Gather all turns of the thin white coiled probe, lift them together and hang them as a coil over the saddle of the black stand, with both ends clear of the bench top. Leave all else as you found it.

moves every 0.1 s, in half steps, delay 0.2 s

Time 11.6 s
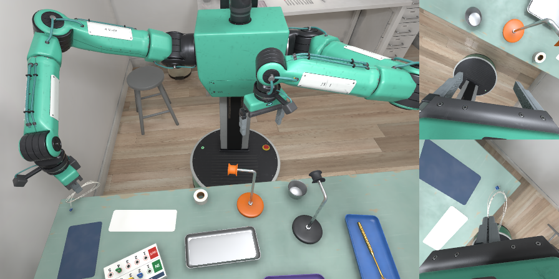C549 R386674353500600500421500561001e377586439 L534645385500600500406500466110e625607382

R528414521500482500500
R554430528500470500500
R574454534501458502500
R589472537501452502500
R594480540500450500500
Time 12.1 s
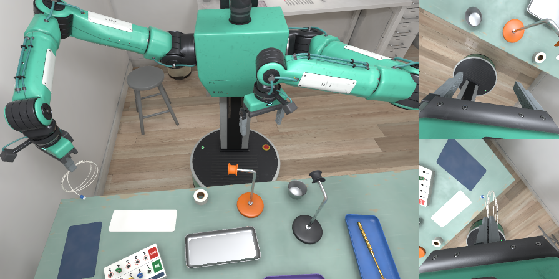C549 R393652358500600499412501547001e377580448 L534645385500600500406500466110e625607382

R594482540500448500500
R594482540502448499500
R594482540502448499500
R594482540500448500500
R594482540500448500500
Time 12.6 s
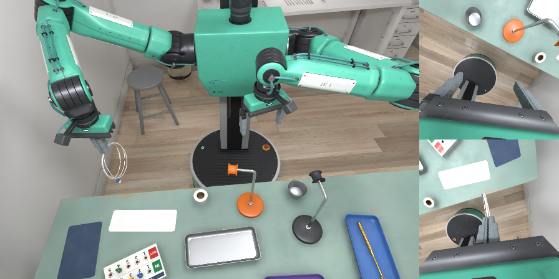C549 R417647369500600499400500500001e377577453 L534645385500600500406500466110e625607382

R594482540500448500500
R594482540500450500500
R591484538502450499500
R589484537502452499500
R580484532500458500500
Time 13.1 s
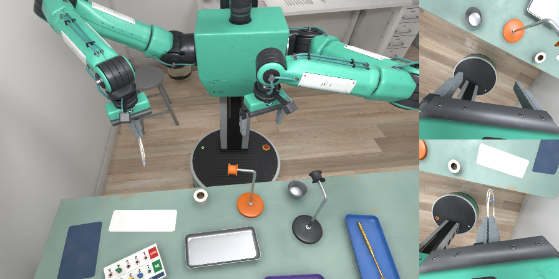C549 R442642380499600499412499453001e382571451 L534645385500600500406500466110e625607382

R565486527499466498500
R550490521501472497500
R534494514502482499500
R518496508500490500500
hold
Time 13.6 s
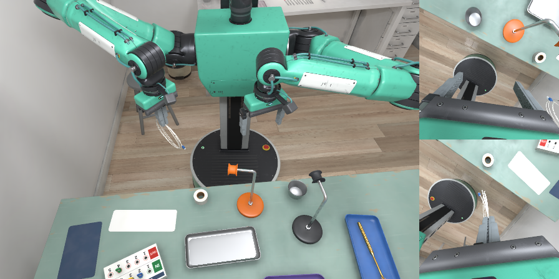C549 R459639388500600500433500426001e388565446 L534645385500600500406500466110e625607382

hold
hold
hold
hold
R501500502
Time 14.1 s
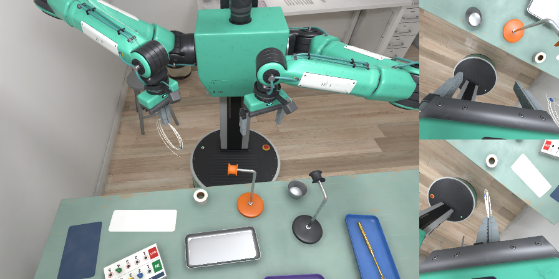C549 R460639388500600500435500424001e389565445 L534645385500600500406500466110e625607382

hold
hold
hold
hold
hold
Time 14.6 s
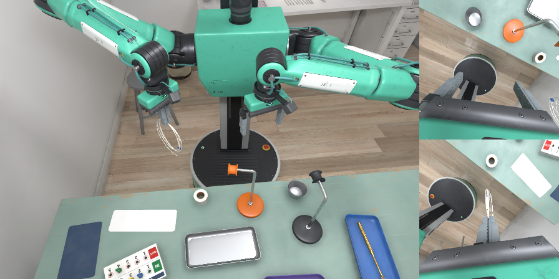C549 R460639388500600500435500424001e389565445 L534645385500600500406500466110e625607382

hold
hold
hold
hold
hold
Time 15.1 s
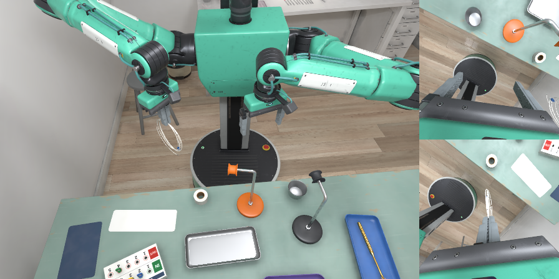C549 R460639388500600500435500424001e389565445 L534645385500600500406500466110e625607382

hold
hold
hold
hold
hold
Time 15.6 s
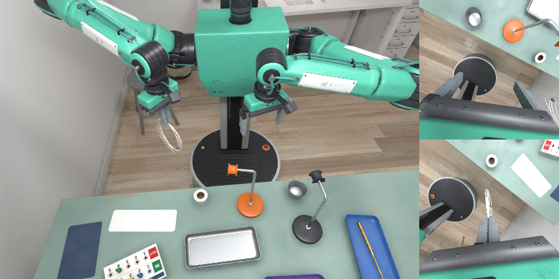C549 R460639388500600500435500424001e389565445 L534645385500600500406500466110e625607382

hold
hold
B500500504
B500500513
B500500525
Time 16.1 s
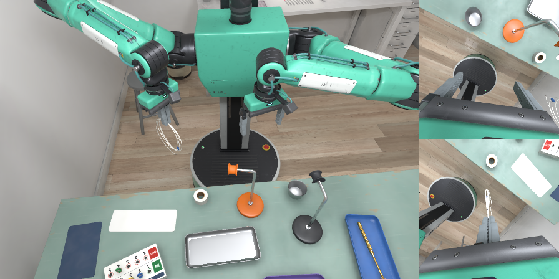C549 R460639388500600500435500424001e389565445 L534645385500600500406500466110e625607382

B500500535
B500500545
B500500555
B500500561
B500500568
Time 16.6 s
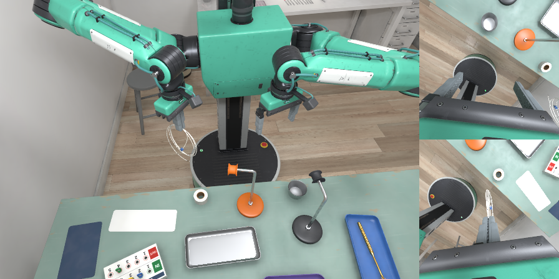C549 R474639381500600500445500417001e395565431 L547645387500600500411500454110e636607394

B500500573
B500500576
B500500578
B500500578
B500500576
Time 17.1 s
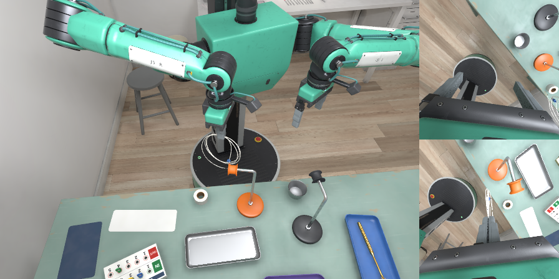C549 R506639371500600500469500405001e415565399 L575645397500600500427500432110e658607427

B500500572
B500500568
B500500562
B500500553
B500500545
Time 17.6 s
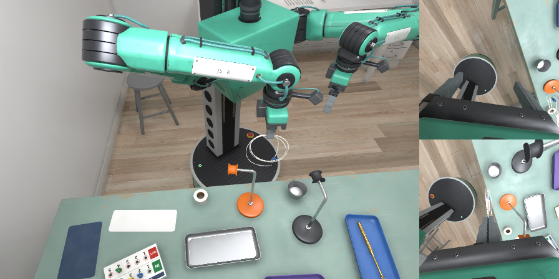C549 R539639371500600500497500400001e445565373 L598645415500600500448500415110e671607467

B500500535
B500500524
B500500512
hold
hold
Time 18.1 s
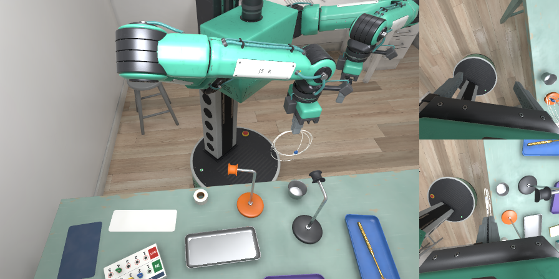C549 R556639375500600500510500401001e465565362 L608645426500600500460500408110e673607490

hold
hold
hold
hold
hold
